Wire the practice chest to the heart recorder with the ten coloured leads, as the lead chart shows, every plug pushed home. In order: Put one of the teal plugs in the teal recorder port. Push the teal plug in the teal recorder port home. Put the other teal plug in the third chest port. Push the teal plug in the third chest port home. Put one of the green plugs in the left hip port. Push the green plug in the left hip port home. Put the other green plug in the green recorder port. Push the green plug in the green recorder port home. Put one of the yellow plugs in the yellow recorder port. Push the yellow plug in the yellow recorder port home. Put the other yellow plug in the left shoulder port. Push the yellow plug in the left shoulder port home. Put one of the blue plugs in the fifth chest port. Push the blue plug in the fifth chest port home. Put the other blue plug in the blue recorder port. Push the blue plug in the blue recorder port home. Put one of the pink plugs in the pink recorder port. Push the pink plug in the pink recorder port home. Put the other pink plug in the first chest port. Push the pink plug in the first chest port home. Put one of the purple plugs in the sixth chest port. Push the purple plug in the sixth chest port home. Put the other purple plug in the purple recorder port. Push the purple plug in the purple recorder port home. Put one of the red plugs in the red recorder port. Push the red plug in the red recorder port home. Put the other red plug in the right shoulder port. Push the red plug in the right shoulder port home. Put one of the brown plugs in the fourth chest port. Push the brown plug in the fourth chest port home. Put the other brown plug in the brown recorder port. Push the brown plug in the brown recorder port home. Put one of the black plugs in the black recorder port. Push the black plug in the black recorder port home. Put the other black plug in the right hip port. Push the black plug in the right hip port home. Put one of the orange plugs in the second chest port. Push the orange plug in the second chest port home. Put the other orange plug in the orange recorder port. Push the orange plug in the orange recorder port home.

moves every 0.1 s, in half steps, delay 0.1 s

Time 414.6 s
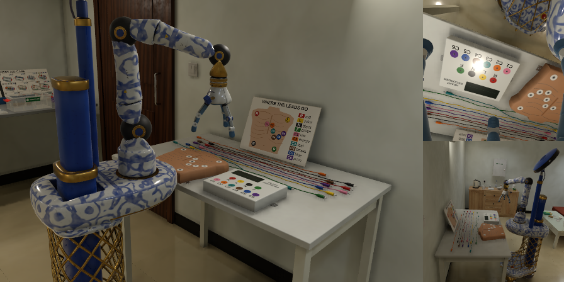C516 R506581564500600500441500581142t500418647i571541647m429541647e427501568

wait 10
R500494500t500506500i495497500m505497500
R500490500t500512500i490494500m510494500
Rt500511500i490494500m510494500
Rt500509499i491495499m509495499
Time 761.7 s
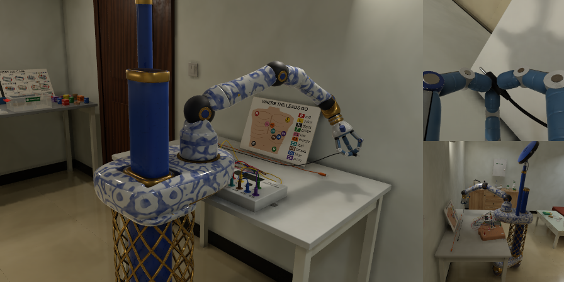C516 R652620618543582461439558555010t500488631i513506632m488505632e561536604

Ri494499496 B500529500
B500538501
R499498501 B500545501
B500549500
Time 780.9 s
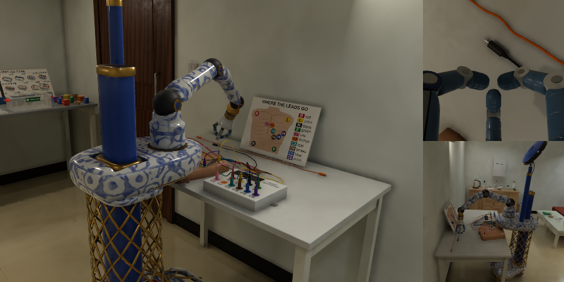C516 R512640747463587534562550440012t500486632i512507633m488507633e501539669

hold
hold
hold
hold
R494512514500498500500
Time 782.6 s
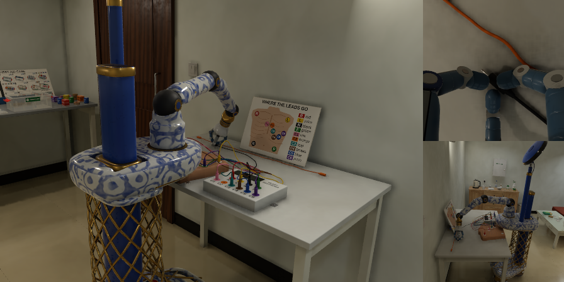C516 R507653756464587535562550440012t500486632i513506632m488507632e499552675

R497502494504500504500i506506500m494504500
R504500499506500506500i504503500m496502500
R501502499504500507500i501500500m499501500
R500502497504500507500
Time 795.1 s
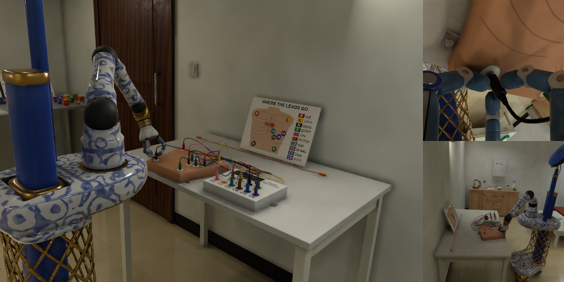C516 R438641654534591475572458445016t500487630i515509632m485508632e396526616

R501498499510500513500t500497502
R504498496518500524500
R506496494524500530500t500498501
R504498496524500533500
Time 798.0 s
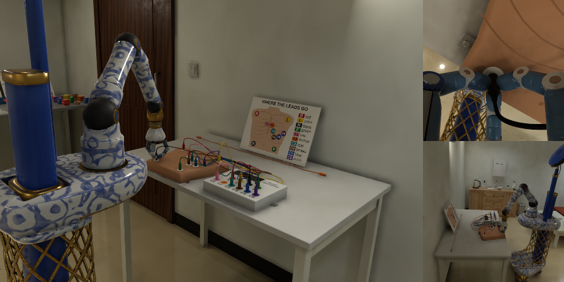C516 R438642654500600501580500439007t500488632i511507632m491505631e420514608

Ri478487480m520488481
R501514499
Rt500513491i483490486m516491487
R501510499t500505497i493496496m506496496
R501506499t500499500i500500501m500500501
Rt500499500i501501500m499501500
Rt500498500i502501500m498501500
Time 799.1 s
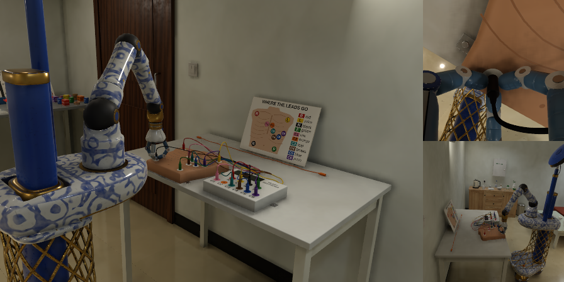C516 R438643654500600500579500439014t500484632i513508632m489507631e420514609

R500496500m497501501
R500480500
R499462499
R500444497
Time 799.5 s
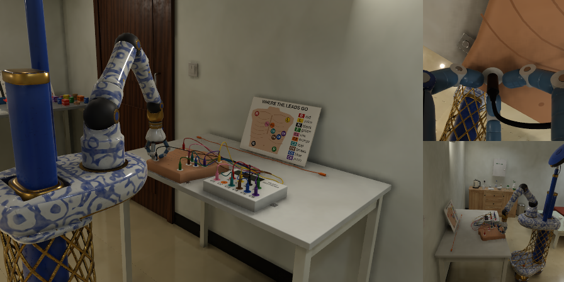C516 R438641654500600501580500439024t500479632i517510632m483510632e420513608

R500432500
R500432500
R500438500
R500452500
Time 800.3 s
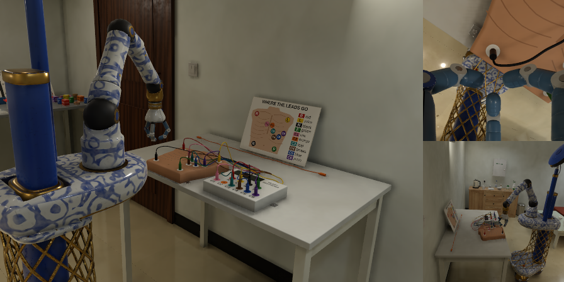C516 R438620654500600501580500439024t500479632i517510632m483510632e417502597

hold
B501501500
B505503500
B510506500
B516509500
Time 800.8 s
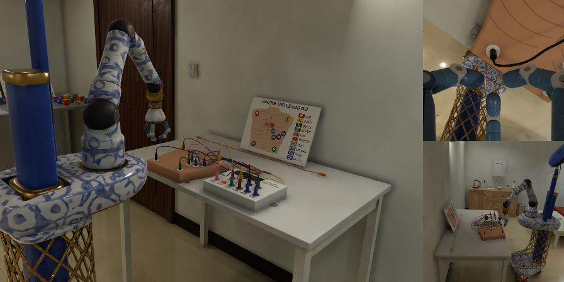C516 R438619654500600501580500439024t500479632i517510632m483510632e417502598

B522513500
B527516500
B531518500
B535520500
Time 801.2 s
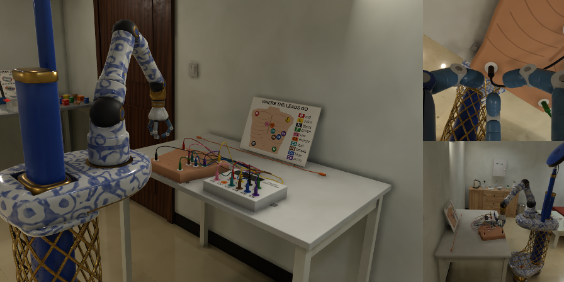C516 R441620665500600501580500439024t500479632i517510632m483510632e420502608

B539522500
B542524500
B544526500
B545526500
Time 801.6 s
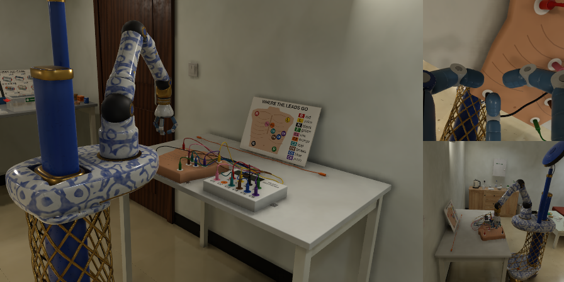C516 R446620683500600501580500439024t500479632i517510632m483510632e424502627

B545526500
B545526500
B544526500
B543525500
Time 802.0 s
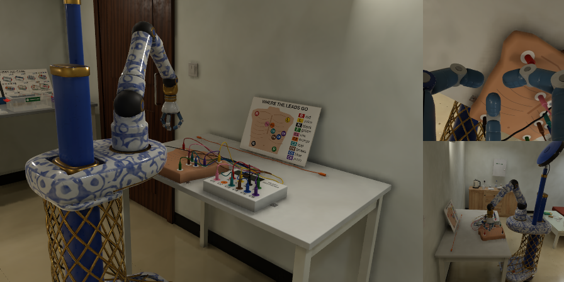C516 R451620705500600501580500439024t500479632i517510632m483510632e430502649

B540523500
B537521500
B533519500
B529517500
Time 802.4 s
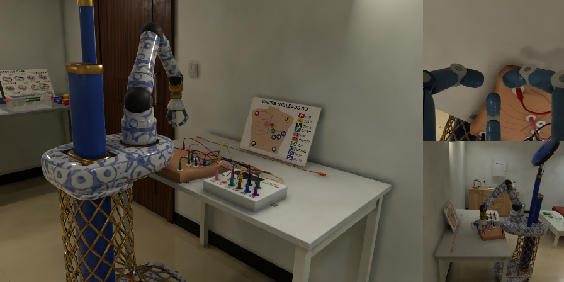C516 R456620725500600500580500439024t500479632i517510632m483510632e435502668

B524514500
B518511500
B513507500
B507504500
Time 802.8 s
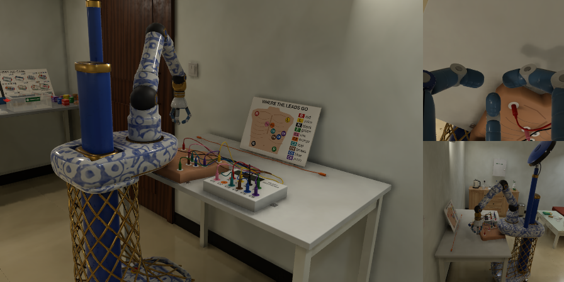C516 R459620737500600500580500439024t500479632i517510632m483510632e438502680

hold
hold
hold
hold
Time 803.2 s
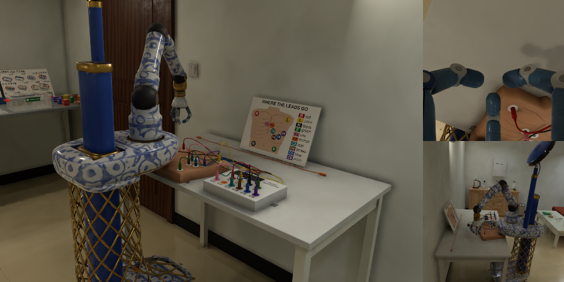C516 R459620739500600500580500439024t500479632i517510632m483510632e438502683

hold
hold
R514500517504502504500
R529500539507502510500
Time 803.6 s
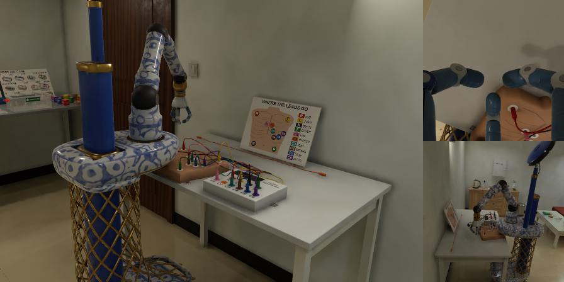C516 R459620739500600501580500439024t500479632i517510632m483510632e438502682

R543500556512504516500
R554502567515506519500
R561504577518506522500
R562512582521506524500
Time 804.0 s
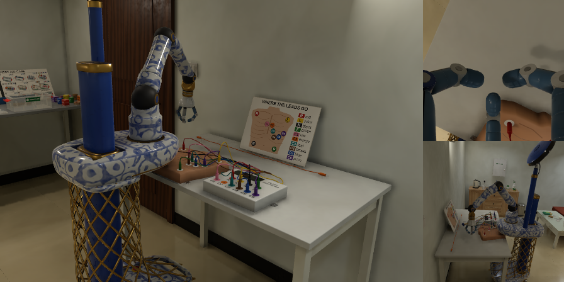C516 R467620751490599508577513437024t500479632i517510632m483509632e448508687

R562526579522506523500
R560540576522506523500
R554556570522508523500
R548566562522508523500
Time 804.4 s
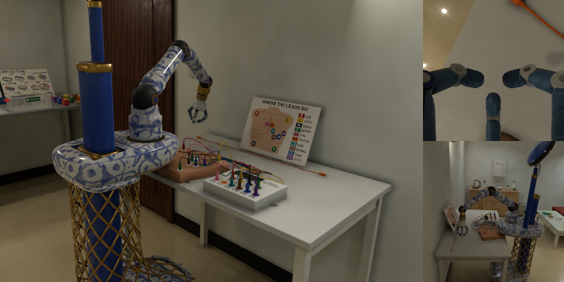C516 R480625768474594522570534438024t500479632i517510632m483509632e464523693

R542564552521506519500
R533556543520506514500
R526544533517504512500
R518532524511504509500
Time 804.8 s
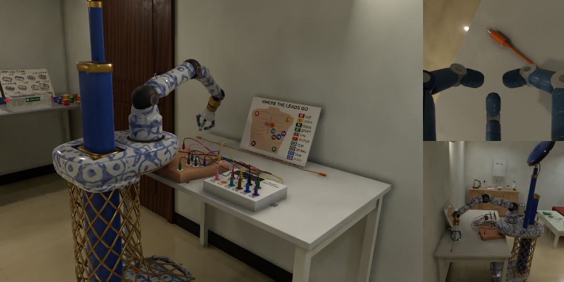C516 R489638780462586535561552440024t500479632i517510632m483509632e477544697

R510518513
hold
hold
hold
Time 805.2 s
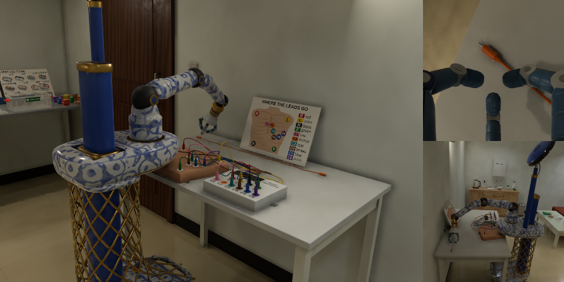C516 R491642784460582540558557442024t500479632i517510632m483509632e480552697

R500500500501500501500
R497500503
R488510514
R477522531
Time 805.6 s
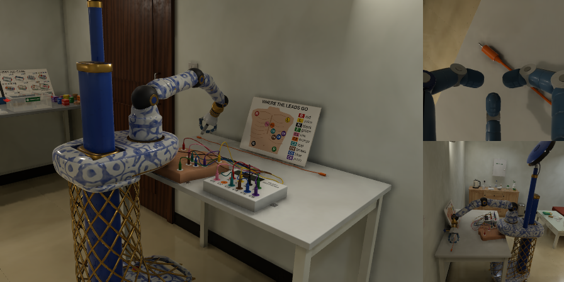C516 R491642784459582541558557442024t500479632i517510632m483509632e480552697

R468532542500498500500
R465536545
R474532531
R488524514503500500500
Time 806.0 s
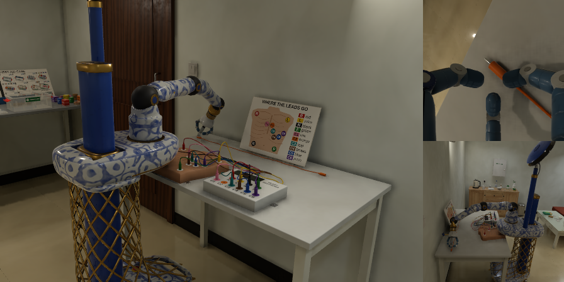C516 R485648792459582540558557442024t500479632i517510632m483509632e476564701

R499520504
R501518501
R500512500
hold
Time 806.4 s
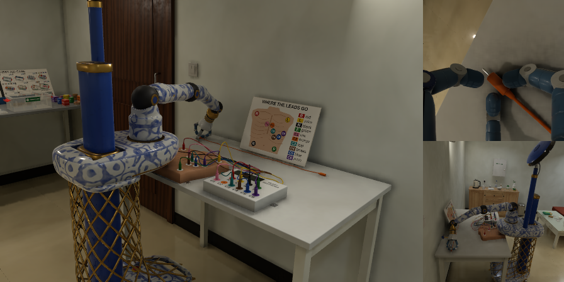C516 R483653794459582540558558443024t500479632i517510632m483509632e474571702

hold
Rm499501501
Rt500503501i498499501m502500501
R503502500t500505501i496498501m504498501
R503504500500498500500t500505500i496498500
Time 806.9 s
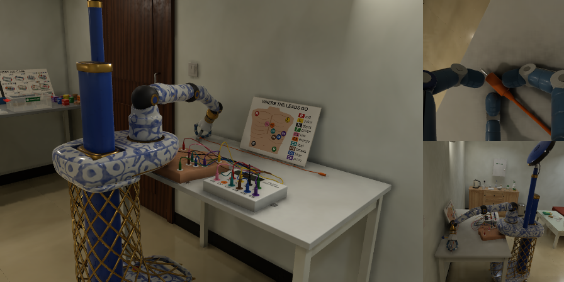C516 R483654794459582541558558443022t500481633i517509633m483509633e474571702

R501506501t500505500i495498500m505498500
R500508500t500504500i495498500m505498500
Rt500501500i495498500m505499500
Rt500501499i498500498m502500498
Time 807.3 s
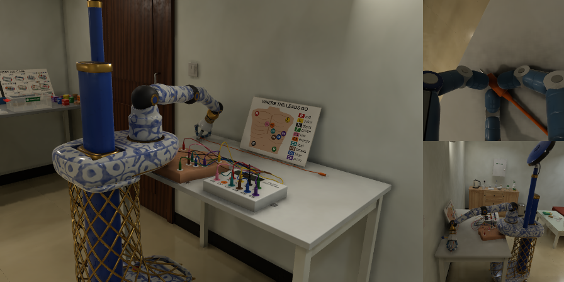C516 R484654794458582540559558444012t500485633i512506633m488506633e474573702

R500498500t500503498i496498496m504499496
R500488500
R499466499m505499497
R499444496i495498497m506498497
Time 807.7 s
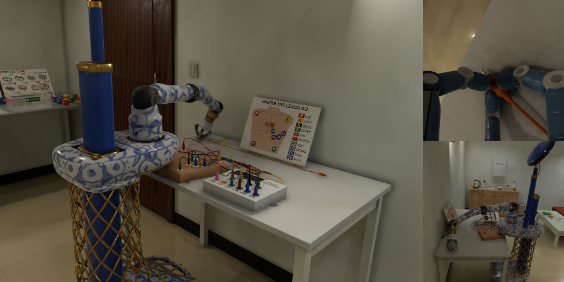C516 R484652794458582540559558444010t500487631i512506632m488505632e474572702

R500420494
R502404493
R500402494i494499497
R500408494
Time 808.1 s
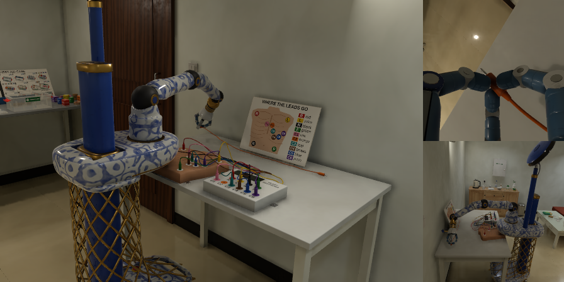C516 R484634793459581541559558444010t500488631i512505632m488505632e475555701

R499424496
R499444496i494499496m506499496
R500470497
hold
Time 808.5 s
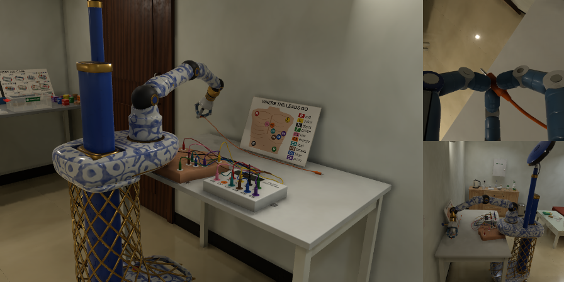C516 R484620792459582540559558444010t500488631i512505632m488505632e474543698

hold
hold
Ri494500496
B500495500
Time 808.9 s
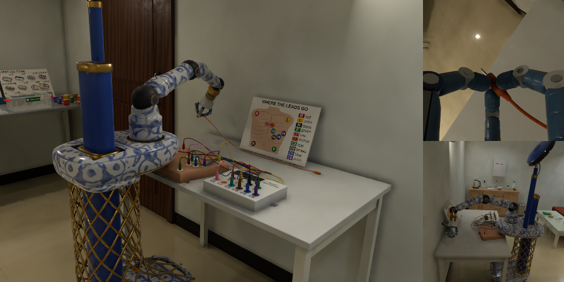C516 R484619792458582540559558444010t500488631i512505632m488505632e474543698

B500486500
B500475500
Rt500500501 B499466500
B499458500
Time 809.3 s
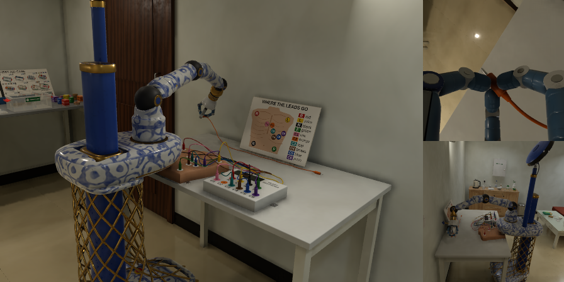C516 R489620787458582540559558444010t500488631i512506632m488505632e478543694

R499498499 B499451500
Ri493499496 B499445500
B499441500
B499440500
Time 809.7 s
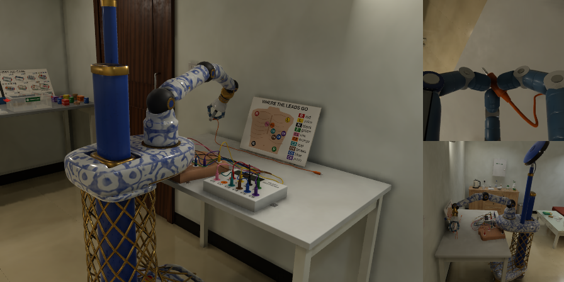C516 R503620773458582540559558444010t500488632i512506632m488505632e493543679

B499440500
Rm507499496 B499441500
B499445500
B499450500
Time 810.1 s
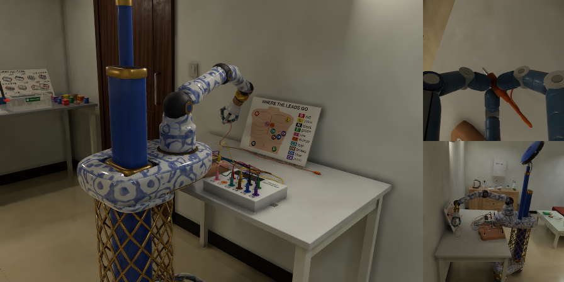C516 R523619752458582540559558444010t500488632i512506632m488505632e511543661

B500458500
Rt500499500 B500466500
Rm507500496 B499475500
B499486500
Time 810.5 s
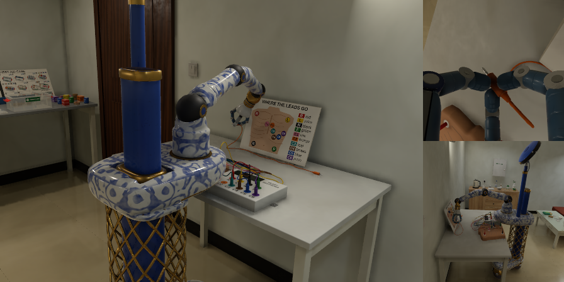C516 R535619741458581540559558444010t500487632i512506632m488505632e524543648

hold
hold
R500500500
hold
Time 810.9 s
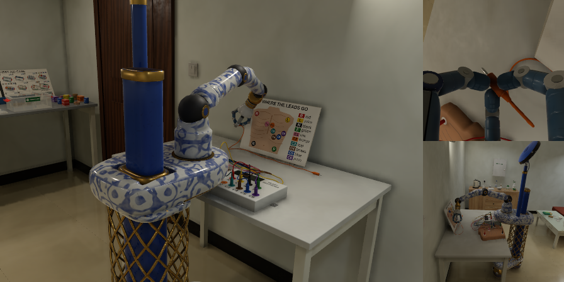C516 R537620739458582540559558444010t500487632i512506632m488505632e527543645

hold
hold
hold
R488498481494494494500
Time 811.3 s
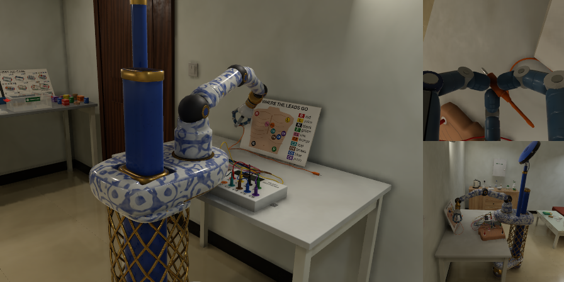C516 R537619739458582540559558444011t500487632i512506632m488505632e527543645

R472498463487488487500
R461496448485484481500t500502499i495498497m505499497
R459498440482480478500
R456496437482478476500
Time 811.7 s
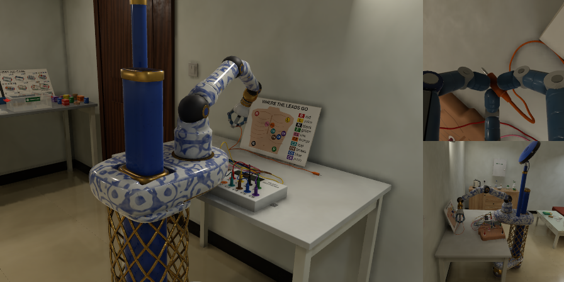C516 R530620730464588529570547445010t500487631i512506632m488505632e522534644

R453496437482478476500m506499497
R453496437482478476500
R453498437482480473500
R453498437483480471500
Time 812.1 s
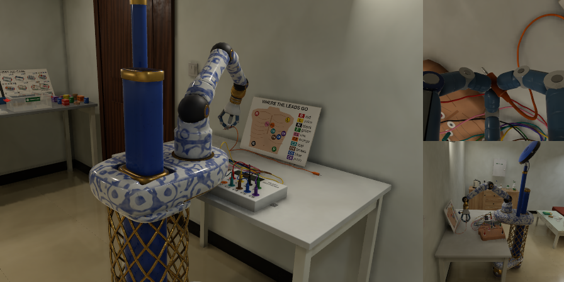C516 R521619716477596513584526454010t500488631i512506632m488505632e511521642

R452498436485478473500i494498497
R452498436488478473500
R452498436488478470500
R452498436488480470500m506499496
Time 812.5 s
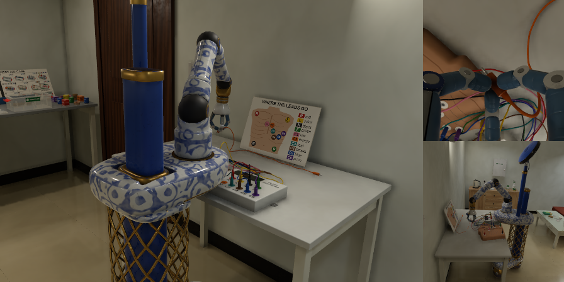C516 R511620701496600503594504466009t500488631i512506632m488505632e497510637

R452498436489480472500
R452500436491478470500
R452500436493478470500
R450500437495480469500t500499500i494499496
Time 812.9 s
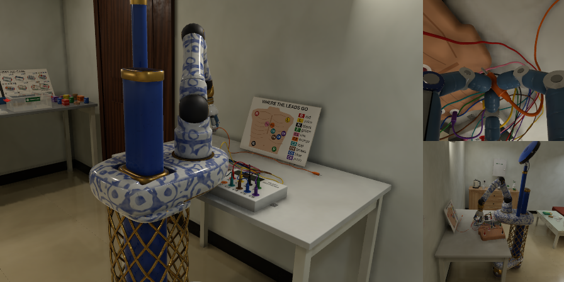C516 R503619689515599498597485480009t500488631i512506632m488505632e481503631

R450500434495480469500
R450500434495480469500
R452504436498480469500
R456520443501478469500m506500496
